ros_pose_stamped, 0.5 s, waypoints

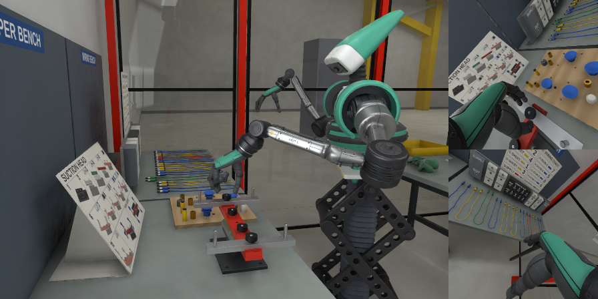R 377 -481 304, 0 0 -100, 100 0 0, 96, tips 15 -12 123, 21 106 124, 4 106 125, -13 107 122, -28 104 102. L 452 369 132, 1 0 -100, -99 12 -1, 40, tips 15 -19 124, 24 -75 126, 6 -75 125, -10 -41 66, -21 -39 60. Base. Camera 279 1348 463, 18 -96 -20, -98 -18 1
right_pose: {position: {x: 0.3767, y: -0.4807, z: 0.3037}, orientation: {x: 0.706, y: 0.709, z: -0.001, w: 0.002}}
right_gripper: {position: 0.0960}
right_thumb: {thumb_x: 0.0150, thumb_y: -0.0120, thumb_z: 0.1231}
right_index: {index_x: 0.0211, index_y: 0.1057, index_z: 0.1242}
right_middle: {middle_x: 0.0040, middle_y: 0.1063, middle_z: 0.1253}
right_ring: {ring_x: -0.0125, ring_y: 0.1067, ring_z: 0.1216}
right_little: {little_x: -0.0281, little_y: 0.1044, little_z: 0.1022}
left_pose: {position: {x: 0.4523, y: 0.3690, z: 0.1316}, orientation: {x: -0.664, y: 0.748, z: -0.001, w: 0.003}}
left_gripper: {position: 0.0403}
left_thumb: {thumb_x: 0.0150, thumb_y: -0.0192, thumb_z: 0.1244}
left_index: {index_x: 0.0237, index_y: -0.0745, index_z: 0.1256}
left_middle: {middle_x: 0.0064, middle_y: -0.0745, middle_z: 0.1255}
left_ring: {ring_x: -0.0097, ring_y: -0.0407, ring_z: 0.0659}
left_little: {little_x: -0.0214, little_y: -0.0387, little_z: 0.0599}
base: {forward: 0.0000, left: 0.0000, turn_left: 0.000}

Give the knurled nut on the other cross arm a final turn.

right_pose: {position: {x: 0.3766, y: -0.4806, z: 0.3039}, orientation: {x: 0.706, y: 0.709, z: -0.001, w: 0.003}}
right_thumb: {thumb_x: 0.0149, thumb_y: -0.0120, thumb_z: 0.1231}
left_pose: {position: {x: 0.4525, y: 0.3688, z: 0.1111}, orientation: {x: -0.664, y: 0.748, z: -0.001, w: 0.003}}
left_gripper: {position: 0.0400}
left_thumb: {thumb_x: 0.0151, thumb_y: -0.0192, thumb_z: 0.1244}
left_ring: {ring_x: -0.0098, ring_y: -0.0404, ring_z: 0.0652}
left_little: {little_x: -0.0212, little_y: -0.0387, little_z: 0.0600}
base: {forward: -0.0002, left: 0.0001, turn_left: 0.000}
